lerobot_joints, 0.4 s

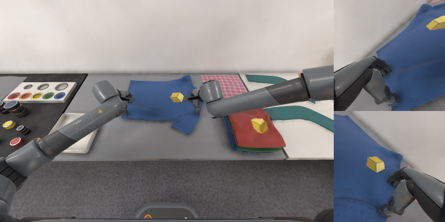R joints 95 61 -122 113 37 -44 104, 599 -146 799, 0 -2 -100, 100 1 0, 68, tips 17 5 124, 27 88 125, 6 89 124, -16 89 121. L joints 25 51 -39 112 27 -71 53, 594 205 799, 0 0 -100, -100 0 0, 67, tips 16 -5 124, 27 -88 125, 6 -89 125, -16 -89 121. Torso joints 569. Base. Head 0 50. Camera 127 0 1320, 64 0 -77, 0 -100 0
{"right_j1.pos": 95.0, "right_j2.pos": 61.1, "right_j3.pos": -121.7, "right_j4.pos": 113.1, "right_j5.pos": 36.7, "right_j6.pos": -43.9, "right_j7.pos": 103.6, "right_grip.pos": 70, "right_thumb_x.pos": 16.8, "right_thumb_y.pos": 4.6, "right_thumb_z.pos": 123.8, "right_index_x.pos": 27.4, "right_index_y.pos": 88.5, "right_index_z.pos": 124.6, "right_middle_x.pos": 5.6, "right_middle_y.pos": 88.8, "right_middle_z.pos": 124.5, "right_ring_x.pos": -16.3, "right_ring_y.pos": 88.8, "right_ring_z.pos": 121.1, "left_j1.pos": 25.4, "left_j2.pos": 51.4, "left_j3.pos": -38.8, "left_j4.pos": 112.5, "left_j5.pos": 27.2, "left_j6.pos": -70.7, "left_j7.pos": 52.8, "left_grip.pos": 69, "left_thumb_x.pos": 16.4, "left_thumb_y.pos": -5.3, "left_thumb_z.pos": 123.7, "left_index_x.pos": 27.4, "left_index_y.pos": -88.3, "left_index_z.pos": 124.6, "left_middle_x.pos": 5.6, "left_middle_y.pos": -88.5, "left_middle_z.pos": 124.9, "left_ring_x.pos": -16.3, "left_ring_y.pos": -88.7, "left_ring_z.pos": 120.8, "t1.pos": 569.4, "forward.pos": 0.0, "left.pos": 0.0, "turn_left.pos": 0.0, "pan.pos": 0.0, "tilt.pos": 50.0}

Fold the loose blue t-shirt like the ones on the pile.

{"right_j1.pos": 93.5, "right_j2.pos": 60.1, "right_j3.pos": -121.4, "right_j4.pos": 111.7, "right_j5.pos": 35.6, "right_j6.pos": -43.5, "right_j7.pos": 104.2, "right_grip.pos": 66, "right_thumb_x.pos": 17.0, "right_thumb_y.pos": 8.4, "right_thumb_z.pos": 123.8, "right_index_x.pos": 27.4, "right_index_y.pos": 85.1, "right_index_z.pos": 124.6, "right_middle_x.pos": 5.6, "right_middle_y.pos": 86.7, "right_middle_z.pos": 124.3, "right_ring_x.pos": -15.8, "right_ring_y.pos": 84.8, "right_ring_z.pos": 121.1, "left_j1.pos": 25.1, "left_j2.pos": 50.6, "left_j3.pos": -39.5, "left_j4.pos": 111.1, "left_j5.pos": 26.3, "left_j6.pos": -69.5, "left_j7.pos": 52.7, "left_grip.pos": 64, "left_thumb_x.pos": 17.2, "left_thumb_y.pos": -10.1, "left_thumb_z.pos": 123.6, "left_index_x.pos": 27.4, "left_index_y.pos": -84.9, "left_index_z.pos": 124.6, "left_middle_x.pos": 5.6, "left_middle_y.pos": -85.7, "left_middle_z.pos": 124.4, "left_ring_x.pos": -15.8, "left_ring_y.pos": -84.2, "left_ring_z.pos": 120.8, "t1.pos": 569.0, "forward.pos": 0.0, "left.pos": 0.0, "turn_left.pos": 0.0, "pan.pos": 0.0, "tilt.pos": 49.9}
